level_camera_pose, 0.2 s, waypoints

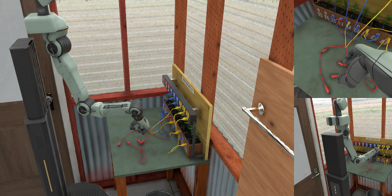R -99 1007 1510, -51 83 22, 85 43 31, 11, tips 22 35 128, 23 78 130, 8 53 89, -13 48 80. Base. Camera 1121, -1 45 89, 100 2 0
R475752628449583522585543531011t500500500i500500500m500500500r500500500 B500500500

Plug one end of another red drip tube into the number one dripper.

R475752628449583522585544531011t500500501
